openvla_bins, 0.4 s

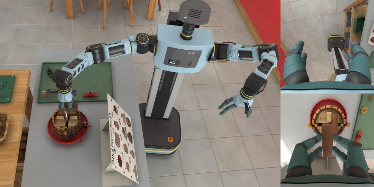R -374 61 1401, -9 60 79, -7 -80 60, 22, tips 19 -18 131, 19 20 131, -19 19 131, -19 -20 131. L 458 86 1314, -11 60 79, -99 -10 -6, 112, tips 19 66 131, 19 -66 131, -19 -66 131, -19 66 131. Base. Camera 1453, 11 -60 -79

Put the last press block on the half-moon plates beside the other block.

114 162 156 128 128 128 17 128 128 128 128 128 128 128 128 128 128 128 128 128 128 128 128 128 128 255 128 128 128 128 128 128 128 128 128 128 128 128 128 128 128
